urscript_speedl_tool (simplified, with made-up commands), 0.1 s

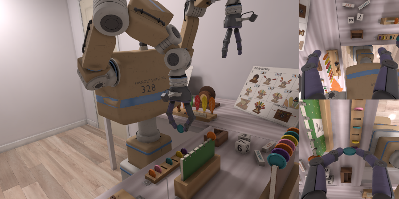R 87 270 640, 0 100 0, -70 0 71, 27, tips 0 -21 146, 0 22 146. L 338 40 819, 0 100 0, -71 0 -70, 126, tips 0 75 146, 0 -74 147. Base. Camera 424, -2 25 97, 100 8 0

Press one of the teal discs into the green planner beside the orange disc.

right: speedl(in_tool([-0.031, -0.212, -0.032, 0.00, 0.00, 0.00]), a=5)
right: rq_move(230)
right: set_thumb([0.000, 0.000, 0.000])
right: set_index([0.000, 0.000, 0.000])
left: speedl(in_tool([0.000, 0.000, 0.000, 0.00, 0.00, 0.00]), a=5)
left: rq_move(0)
left: set_thumb([0.000, 0.000, 0.000])
left: set_index([0.000, 0.000, 0.000])
set_base([0.000, 0.000, 0.00])
